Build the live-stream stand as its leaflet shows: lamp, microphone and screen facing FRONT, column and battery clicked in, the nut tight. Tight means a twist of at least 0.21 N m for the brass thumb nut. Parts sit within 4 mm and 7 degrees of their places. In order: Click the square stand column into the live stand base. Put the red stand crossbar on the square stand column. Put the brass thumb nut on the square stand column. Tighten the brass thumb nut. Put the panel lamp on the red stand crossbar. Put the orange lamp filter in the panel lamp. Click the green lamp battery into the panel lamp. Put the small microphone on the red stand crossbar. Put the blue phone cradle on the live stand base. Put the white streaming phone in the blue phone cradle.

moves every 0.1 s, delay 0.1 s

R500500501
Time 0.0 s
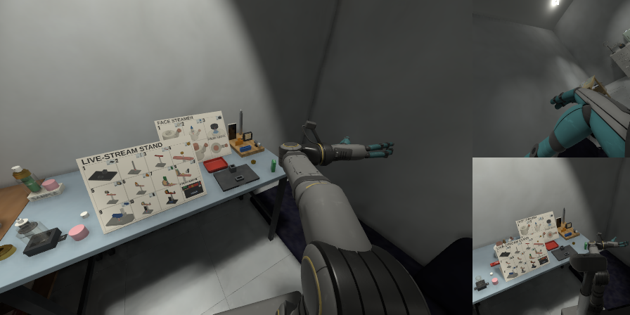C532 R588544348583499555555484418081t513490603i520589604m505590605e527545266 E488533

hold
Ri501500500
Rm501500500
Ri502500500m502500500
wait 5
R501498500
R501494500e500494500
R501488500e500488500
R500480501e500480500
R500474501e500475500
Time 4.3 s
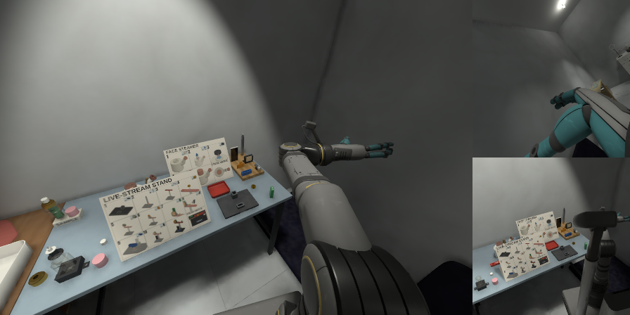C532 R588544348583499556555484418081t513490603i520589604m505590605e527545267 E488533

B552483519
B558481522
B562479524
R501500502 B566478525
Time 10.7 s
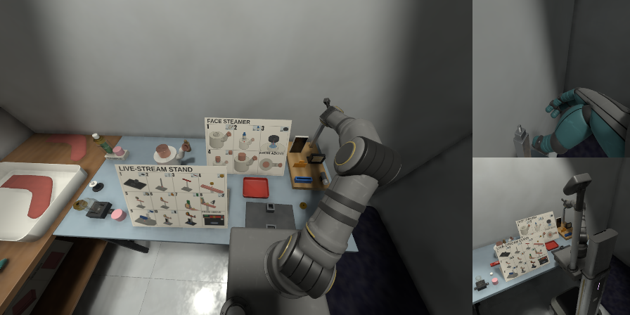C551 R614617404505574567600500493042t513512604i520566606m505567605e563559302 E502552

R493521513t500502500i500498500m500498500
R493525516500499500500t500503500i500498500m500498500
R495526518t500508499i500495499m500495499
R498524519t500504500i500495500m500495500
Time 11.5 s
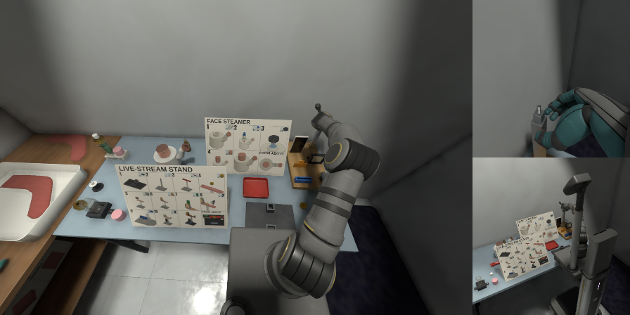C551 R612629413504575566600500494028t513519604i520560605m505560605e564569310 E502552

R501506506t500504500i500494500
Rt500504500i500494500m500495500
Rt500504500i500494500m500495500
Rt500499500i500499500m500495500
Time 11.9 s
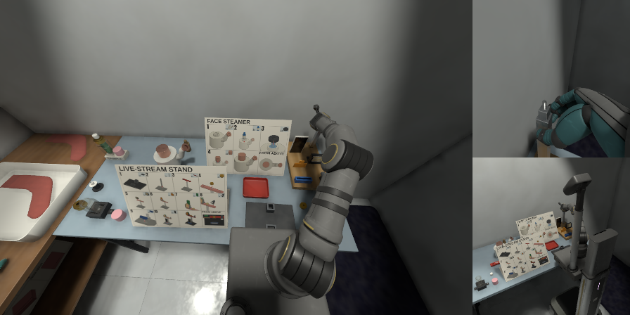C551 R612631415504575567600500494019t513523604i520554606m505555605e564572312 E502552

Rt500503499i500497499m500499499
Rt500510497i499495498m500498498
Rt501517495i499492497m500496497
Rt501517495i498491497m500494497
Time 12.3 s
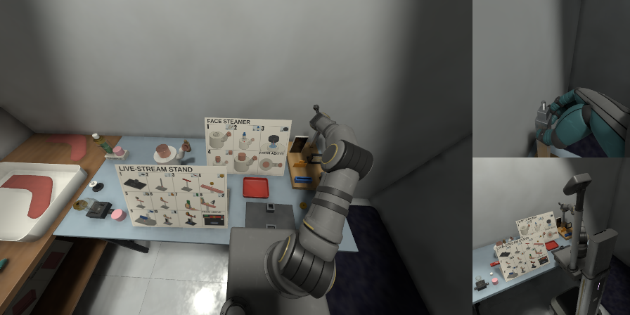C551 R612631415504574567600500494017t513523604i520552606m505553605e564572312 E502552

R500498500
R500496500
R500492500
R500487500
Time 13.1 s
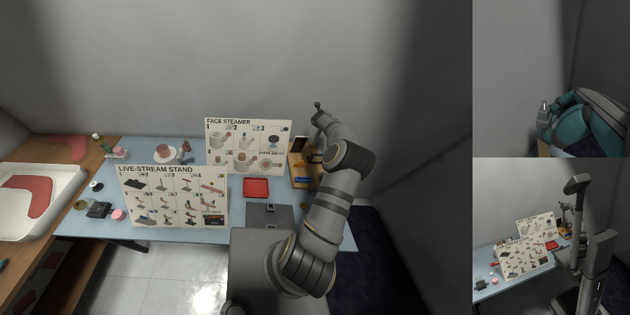C551 R612627415504575567600500494015t512524604i520552606m506553604e564571311 E502552

R500486500
R500492500
hold
Rt503516495
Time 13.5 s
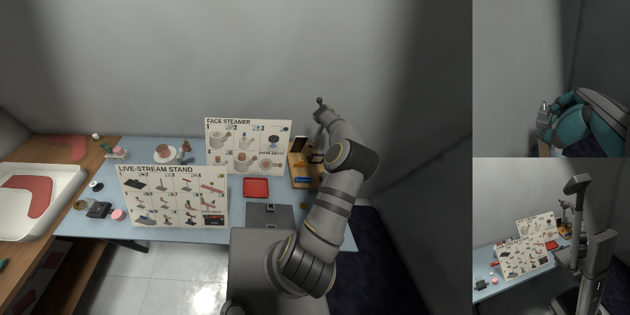C551 R612622415504574567600500494015t512524604i520551605m506553604e564569310 E502552

hold
hold
R500493500
R500485499
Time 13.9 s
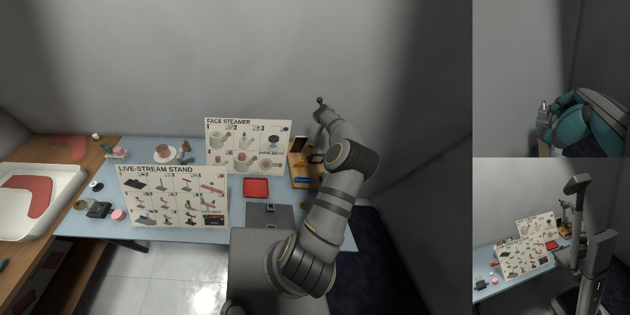C551 R612622415504574567600500494015t513524604i520552606m506553604e564569310 E502552

R500473498
R500464495
R500461490
R500461484
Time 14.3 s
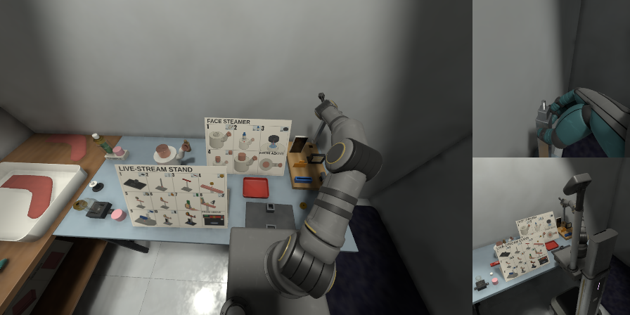C551 R612617415504574567600500494015t513524604i520552606m506553604e564567308 E502552

R499468483
R499476485
R499486490
R500493495
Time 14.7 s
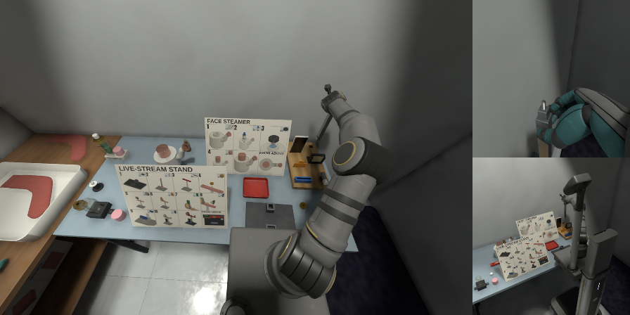C551 R612605410504574567600500494015t513524604i520552606m506553604e564561303 E502552

hold
hold
hold
hold
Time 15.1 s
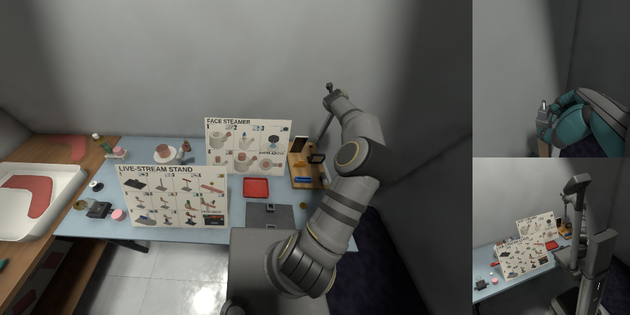C551 R612603409504574567600500494015t513524604i520552606m506553604e564559302 E502552

hold
B492502500
B478506500
B463510499
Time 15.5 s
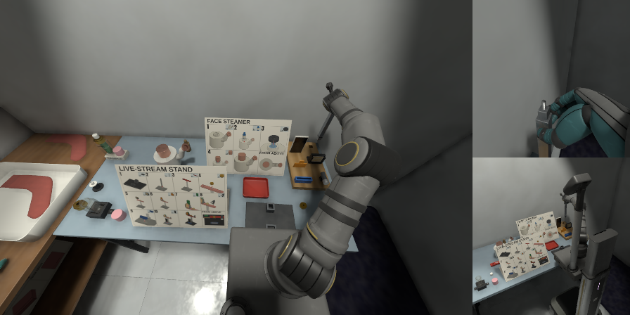C551 R612603409504574567600500494015t513524604i520552606m506553604e563559301 E502552

B452513499
B445515499
B443516499
B446515499
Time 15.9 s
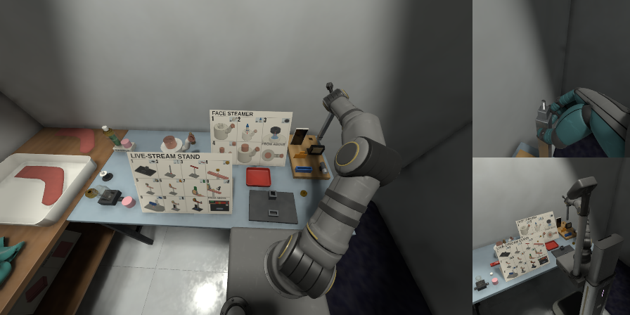C551 R612603408504575567600500494015t513524604i520552606m506553604e562559298 E502552

B455513499
B467509499
B483505499
hold
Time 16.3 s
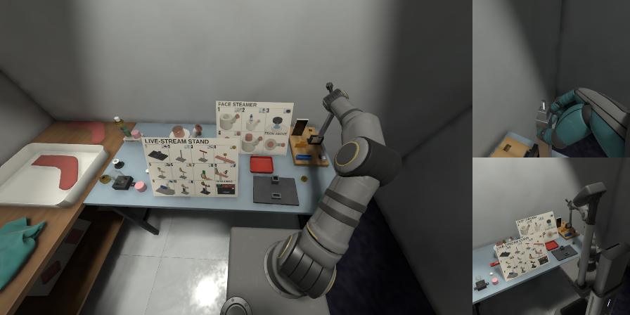C551 R612603409504574567600500494015t513524604i520552606m506553604e564559303 E502552

hold
hold
hold
hold
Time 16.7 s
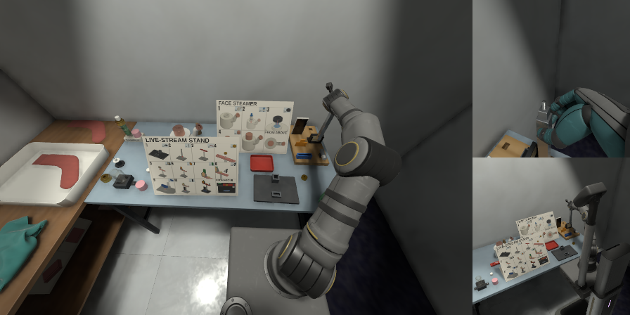C551 R612603409504575567600500494015t513524604i520552606m506553604e563559302 E502552

Rt504516495i499491497m499494498
hold
hold
R500494500
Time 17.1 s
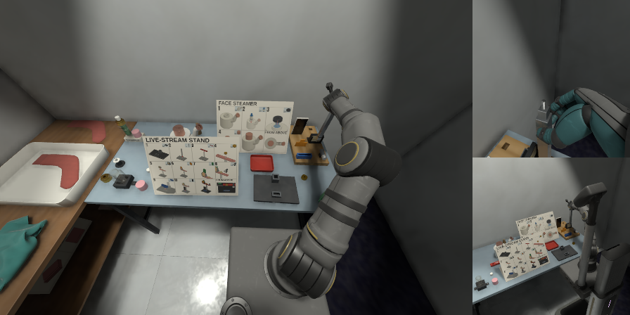C551 R612603409504574567600500494015t514524604i520552606m505552605e563559302 E502552

R500488500
R500480500
R500475500
R500475499
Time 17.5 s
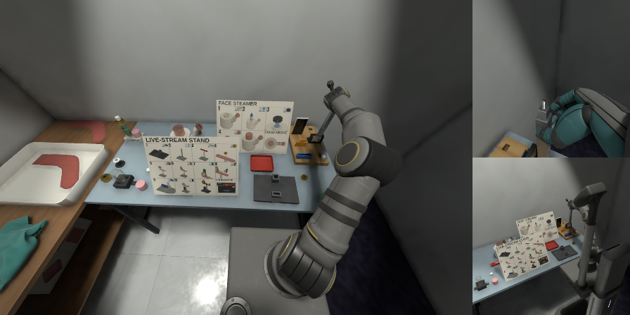C551 R612601409504574567600500494015t514524604i520552606m505552605e563559301 E502552

R500479499
hold
R500493500t501516495
hold
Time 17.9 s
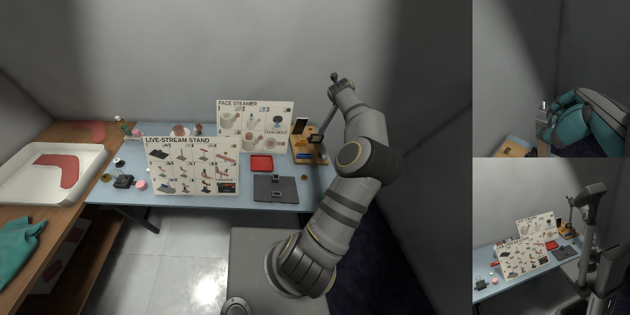C551 R612594409504575567600500494015t514524604i520552606m505552605e563559301 E502552

hold
hold
R500494500
R500488500
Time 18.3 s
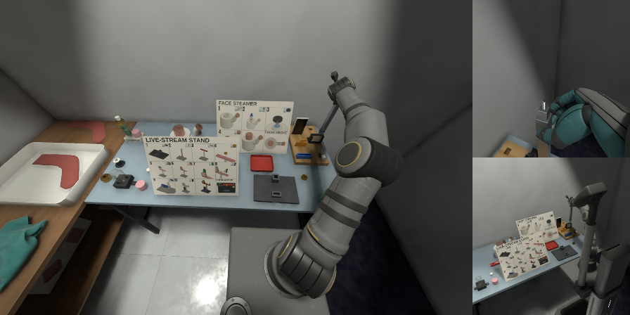C551 R612593409504574567600500494015t513524604i520552606m505552605e563559301 E502552

R500480500
R500475500
R500475500
R500479500
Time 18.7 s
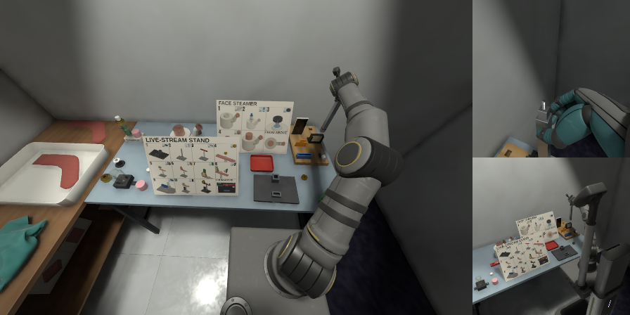C551 R612590409504574567600500494015t513524604i520552606m505552605e563559301 E502552

hold
hold
hold
R500499500
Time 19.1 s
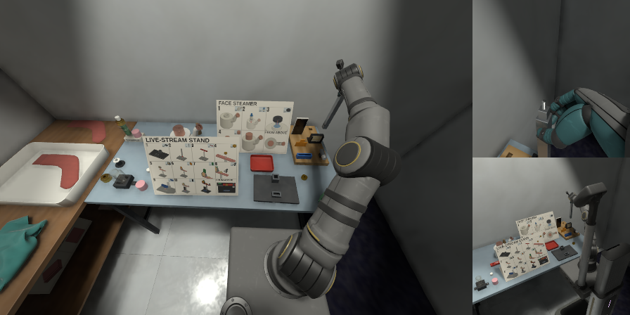C551 R612584409504574567600500494015t513524604i520552606m505552605e563559302 E502552

hold
hold
R496500497502496498500
R490500493504492497500
R484501488506486495500
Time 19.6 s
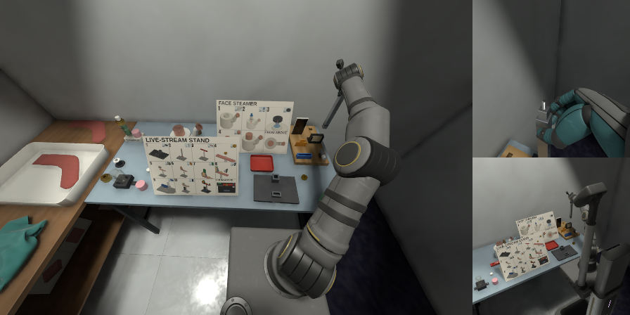C551 R611584409504574567600500495015t513524604i520552606m505552605e563559301 E502552

R479503484508482494500
R477504482509480494500
R476505481510479494500
R476506480510478495500
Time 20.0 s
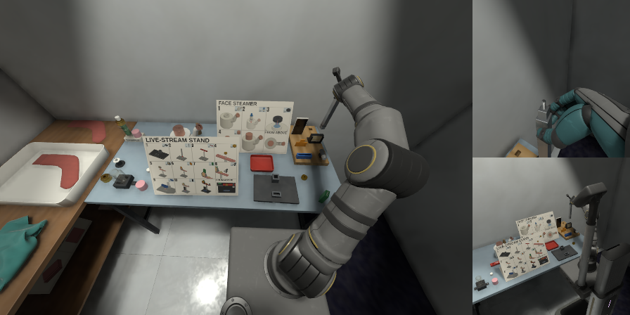C551 R606584405496569573599493511015t513524604i520552606m505552605e560550291 E502552

R476507480509478495500
R474508480508477497500e476486481
R474508480508477498500e474489487
R472508478508476499500e478491488
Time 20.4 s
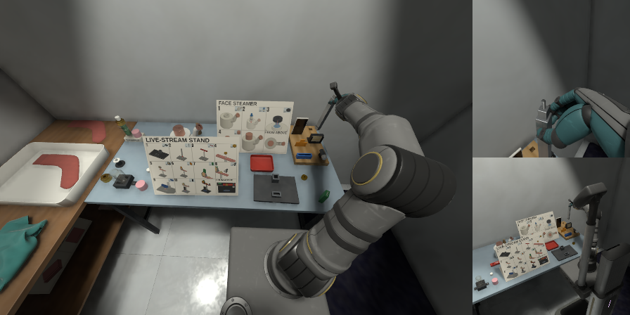C551 R598585399483561577593485533015t513524604i520552606m505552605e554544282 E502552

R472508477508477499500
R472508476507477499500
R470509475505476500500
R468511474503475501500
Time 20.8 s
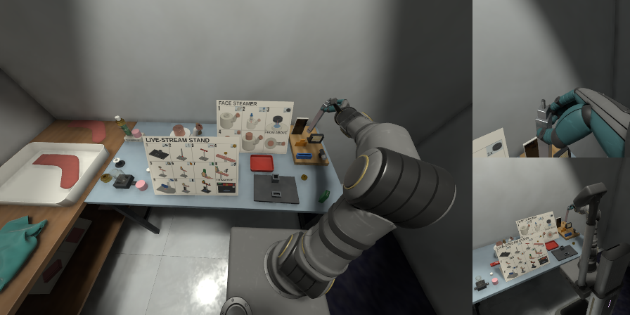C551 R588588392464555575582480554015t513524604i520552606m505552605e548542278 E502552

R465513472501475501500
R463514470499475501500t501516495m500495499
R461516469497475500500
R461518467495476500500
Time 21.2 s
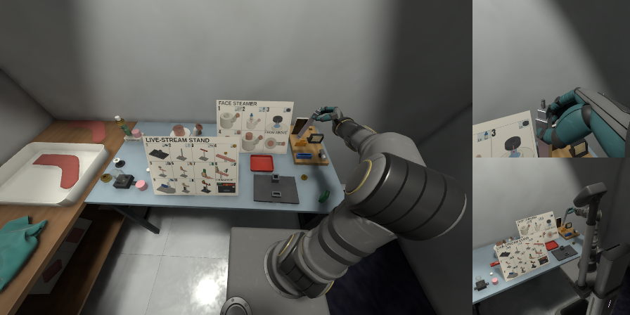C551 R576592383445553564565479573015t513524604i520552606m505552605e547541275 E502552

R460521466493476499500
R460524466491477498500
R461526466489478496500
R463530468487479495500
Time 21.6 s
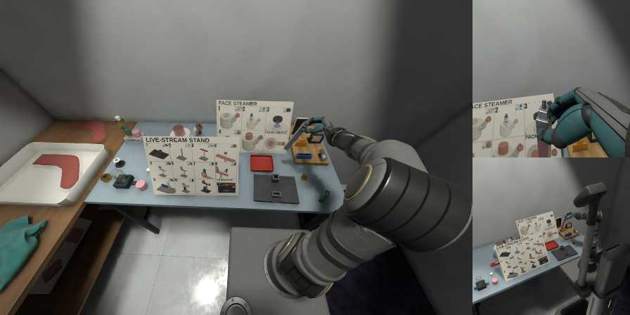C551 R563598372432557545544483588015t512524604i520552606m505553605e545540272 E502552

R467532471486480493500
R473534477486482492500
R480534483487484491500
R488531490490489493500
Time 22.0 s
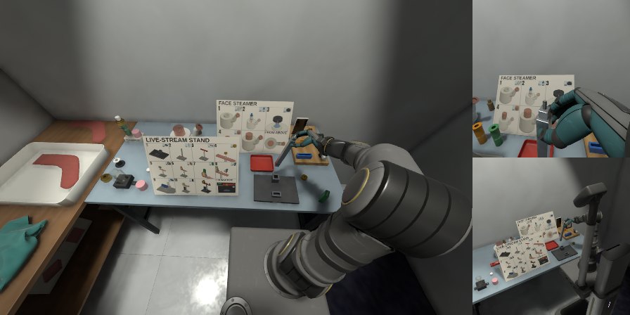C551 R552608361428566521523494597015t512524604i520552606m505553606e544539271 E502552

R494525495
R498516498497497498500
hold
hold
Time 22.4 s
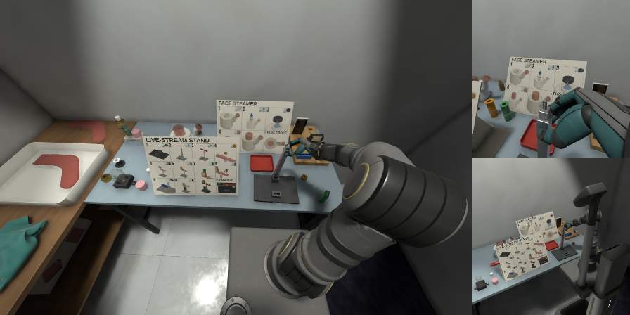C551 R549616358431572509514501599015t512524604i520552606m505553606e546540274 E502552

Rt503516495m500494497
hold
hold
hold
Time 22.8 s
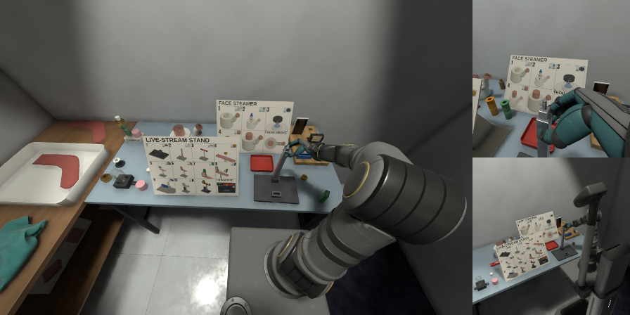C551 R549618358431572508513502599015t513524604i520552606m505553605e546540274 E502552

hold
R501499501
hold
hold
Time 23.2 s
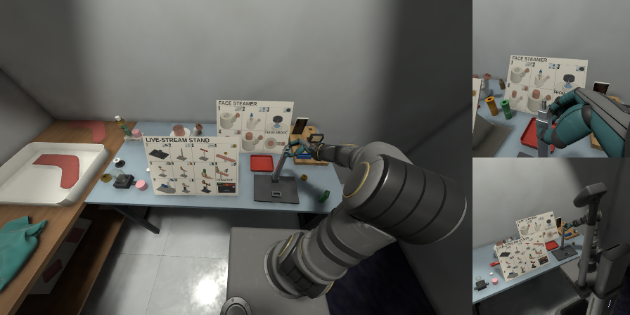C551 R549618358431572508513502599015t513524604i520552606m505552605e546540274 E502552

hold
R500503502501500498500
R499506502501500497500
R499507502501500497500
R499507501501500498500
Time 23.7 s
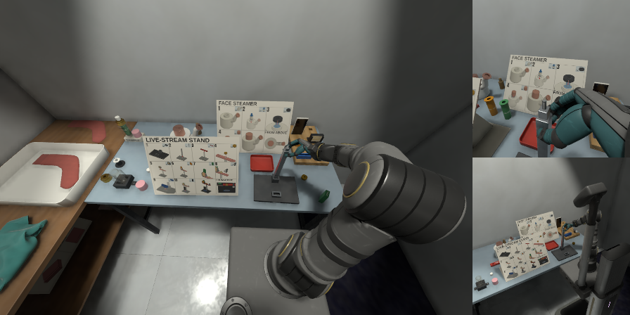C551 R549618358432573508513501599015t513524604i520552606m505552605e546540274 E502552

R500506501
R500506501
hold
hold
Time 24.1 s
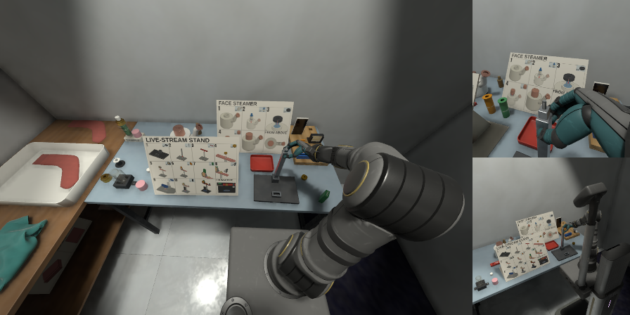C551 R549621359433574509513500599015t513524604i520552606m505552605e546541275 E502552

hold
hold
R501505500t504523491i498487495m499490496
R501510500t505527489i497485494m499488495
R501515500t505528488i497484494m499487494
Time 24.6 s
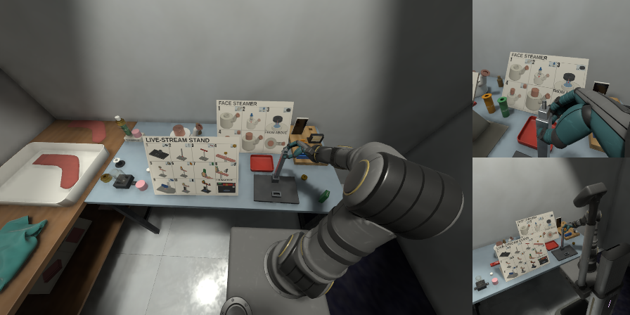C551 R549621359433574509513500599015t513524604i520552606m505552605e547541276 E502552

R500517500t504528488
R500516499
R500514499
R500511499
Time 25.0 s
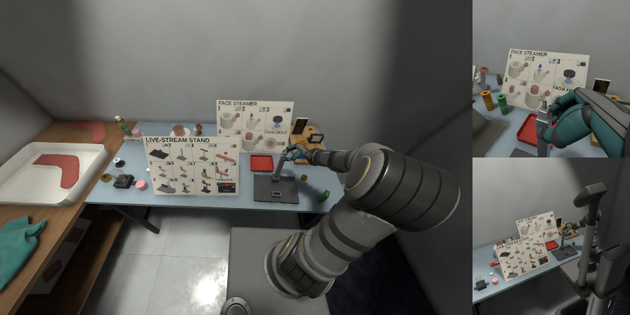C551 R549626359433574509513500599014t513525604i520551606m504552605e549542278 E502552

R500509500
R500508500
R500509500
R500510500
